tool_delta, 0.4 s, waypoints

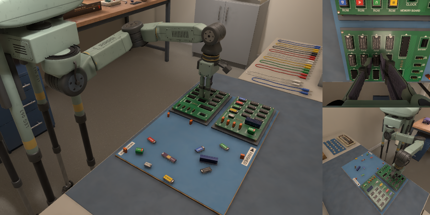R 191 534 892, 0 100 0, -57 0 -82, 21. Base. Camera 585, 0 56 83, 100 -1 0

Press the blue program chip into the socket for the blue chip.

R500500485500500500499 B500500500
